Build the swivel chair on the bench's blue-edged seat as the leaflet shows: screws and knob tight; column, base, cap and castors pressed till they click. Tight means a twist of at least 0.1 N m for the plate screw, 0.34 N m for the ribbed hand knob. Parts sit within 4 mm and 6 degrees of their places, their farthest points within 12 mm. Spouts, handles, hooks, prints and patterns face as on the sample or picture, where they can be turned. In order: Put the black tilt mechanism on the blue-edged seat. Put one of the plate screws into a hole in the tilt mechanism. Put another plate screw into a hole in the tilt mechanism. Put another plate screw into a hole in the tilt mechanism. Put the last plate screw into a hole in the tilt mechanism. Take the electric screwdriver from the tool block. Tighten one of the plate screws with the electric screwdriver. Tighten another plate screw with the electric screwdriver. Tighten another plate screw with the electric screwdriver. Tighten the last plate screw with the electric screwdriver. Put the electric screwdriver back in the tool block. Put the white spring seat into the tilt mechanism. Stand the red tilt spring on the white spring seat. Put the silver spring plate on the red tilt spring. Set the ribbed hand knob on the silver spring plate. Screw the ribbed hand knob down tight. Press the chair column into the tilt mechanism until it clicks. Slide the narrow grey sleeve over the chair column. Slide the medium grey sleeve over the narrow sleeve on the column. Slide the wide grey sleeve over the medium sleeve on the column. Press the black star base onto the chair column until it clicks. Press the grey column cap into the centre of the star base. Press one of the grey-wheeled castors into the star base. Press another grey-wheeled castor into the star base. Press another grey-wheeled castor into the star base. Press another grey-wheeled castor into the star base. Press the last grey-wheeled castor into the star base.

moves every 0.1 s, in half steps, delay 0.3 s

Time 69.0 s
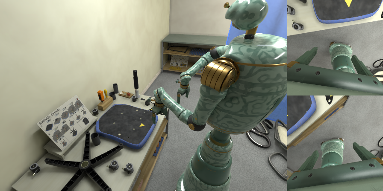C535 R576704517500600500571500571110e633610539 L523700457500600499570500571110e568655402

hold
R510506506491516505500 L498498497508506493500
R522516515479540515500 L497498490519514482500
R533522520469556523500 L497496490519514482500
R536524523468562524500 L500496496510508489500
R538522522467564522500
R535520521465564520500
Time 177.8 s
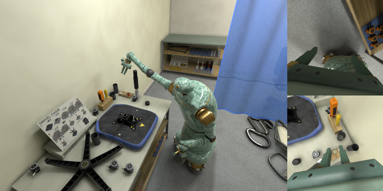C535 R433701647456584470421479557025e510696635 L571835469496599515469485594110e640788488

R535620516500486484500e538548538
R538622506499486482500e542538536
R543622498498486480500
R541616495498486480500
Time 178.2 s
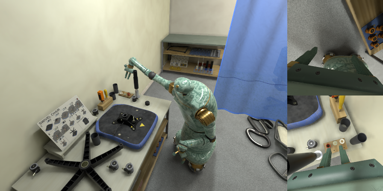C535 R440725658464587465415485550025e516709645 L571835469496599515469485594110e640788488

R526576494499490487500
R511528496
hold
hold
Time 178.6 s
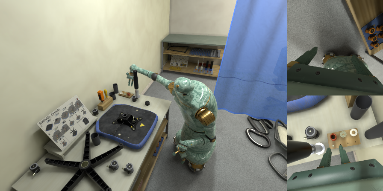C535 R448751658480590462409498541025e524716651 L571835469496599515469485594110e640788488

R500500500
hold
R499516494
R494552482
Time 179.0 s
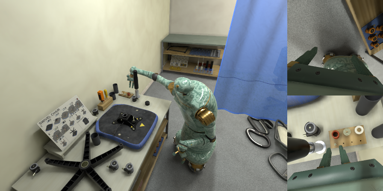C535 R449755658483591461408500539025e525717652 L571835469496599514469485594110e640788488

R494574478
R493570481
R494552485
R496540489
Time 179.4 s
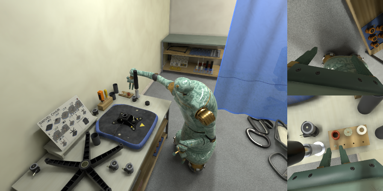C535 R449762655483591461408500539025e526717652 L571835469496599515469485594110e640788488

R498526492
hold
hold
hold
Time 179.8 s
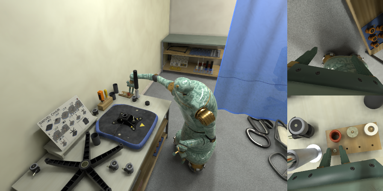C535 R448773652483591461408500539025e526720652 L571835469496599515469485594110e640788488

R500498500500500500497
hold
R502498499500500500497
R503498501
R501498502500500500497
